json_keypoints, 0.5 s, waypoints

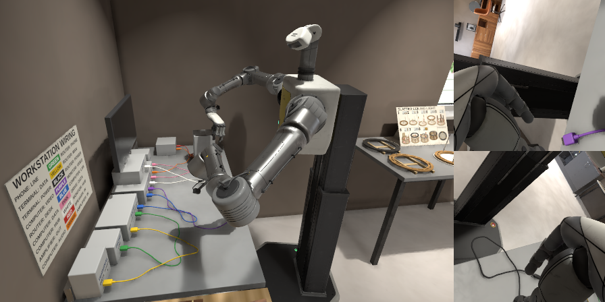R 439 -284 218, 14 15 -98, -73 68 0, 17, tips 15 27 134, 16 74 135, 7 47 80, -11 44 71. L 328 145 123, -12 -51 -85, 97 -23 0, 19, tips 14 -26 134, 16 -76 135, 7 -47 80, -11 -44 71. Base. Camera 299 1075 776, 5 -91 -42, -100 -7 1
{"right": {"points": [422.8, -301.8, 335.2, 452.7, -296.3, 217.7, 425.7, -271.2, 217.8], "thumb": [14.8, 27.5, 134.3], "index": [16.4, 74.3, 135.5], "middle": [6.7, 46.8, 79.8], "ring": [-10.9, 43.8, 71.3]}, "left": {"points": [342.8, 206.7, 225.2, 347.3, 140.7, 123.2, 308.9, 149.9, 123.2], "thumb": [14.5, -25.7, 134.0], "index": [16.5, -75.6, 135.3], "middle": [7.2, -47.0, 80.1], "ring": [-10.7, -43.7, 71.2]}, "base": [0.0, 0.0, 0.000]}

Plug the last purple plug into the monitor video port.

{"right": {"points": [422.8, -302.3, 335.0, 452.8, -296.8, 217.5, 425.6, -271.6, 217.6], "thumb": [14.6, 27.5, 134.3], "index": [16.1, 74.6, 135.4], "middle": [6.5, 47.0, 80.1], "ring": [-10.9, 44.1, 70.5]}, "left": {"points": [338.8, 161.7, 157.4, 317.3, 97.0, 56.8, 285.4, 119.3, 56.8], "thumb": [14.6, -25.7, 134.0], "index": [15.9, -75.9, 135.0], "middle": [7.1, -47.0, 79.4]}, "base": [0.0, -0.2, 0.000]}
